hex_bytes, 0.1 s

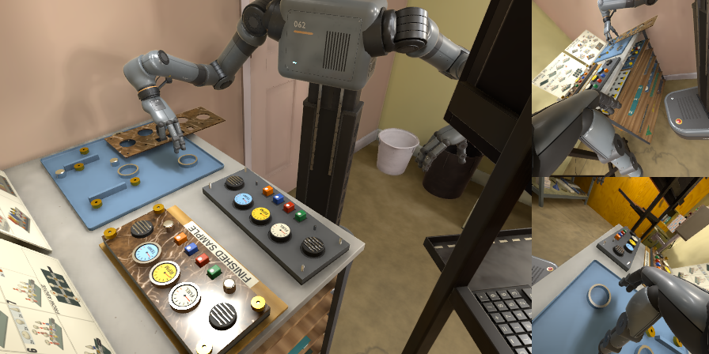R -292 569 948, -1 100 0, 65 0 -76, 96, tips 17 -10 122, 29 104 124, 6 104 125, -13 40 67. L 490 531 795, 0 100 0, 100 0 6, 96, tips 17 13 122, 29 -106 123, 6 -107 125, -18 -107 121. Base. Camera 1533, 1 60 80, 100 -1 0

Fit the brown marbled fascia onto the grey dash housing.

8986EC800800800800003800800800800800800800800800800800800800800800800800800000800800800800800800800800800800800800800800800
